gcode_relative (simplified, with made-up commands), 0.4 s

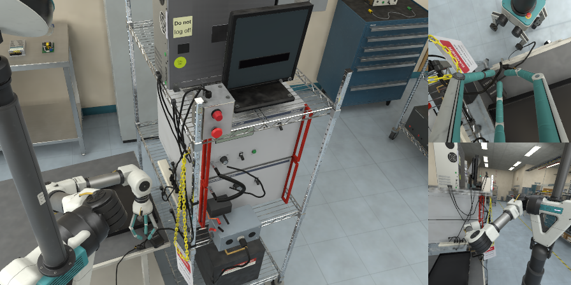R 153 -490 80, -15 13 -98, 98 11 -13, 25, tips 0 -19 200, 16 10 199, -17 10 199. Base. Camera -616 267 1608, 38 -63 -67, -82 -57 6

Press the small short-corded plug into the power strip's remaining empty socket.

G91 G1 X-3.6 Y3.2 Z-19.2 A0.0 B0.0 C0.0 S11.8
M100 (thumb) 0.0 7.1 -2.0
M100 (index) -7.9 -5.0 -2.0
M100 (middle) 8.3 -5.4 -2.1
